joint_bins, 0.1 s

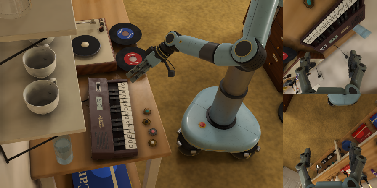R joints 30 0 86 0 -115 0, 516 -241 279, 0 0 -100, 0 100 0, 104. L joints -32 56 106 4 -54 36, 336 584 199, 47 47 -74, -10 87 49, 104. Torso joints 662. Camera -147 1462 1318, 28 -56 -78, -85 -53 7

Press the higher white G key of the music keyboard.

128 128 128 128 128 128 255 128 128 128 128 128 128 254 128
